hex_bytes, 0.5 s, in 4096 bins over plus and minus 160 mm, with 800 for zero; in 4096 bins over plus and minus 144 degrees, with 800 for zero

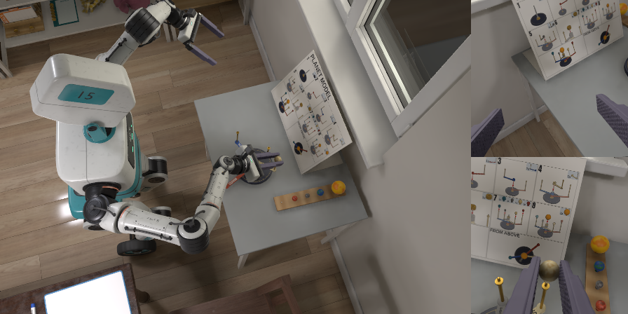R 198 1454 542, 79 53 31, 36 0 -93, 26. L -41 1380 988, 72 68 -17, -20 -4 -98, 128. Base. Camera 1646, 2 93 35, 100 -3 0

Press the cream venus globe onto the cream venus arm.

7747FD857800800800FEF800800800800800800000800800800
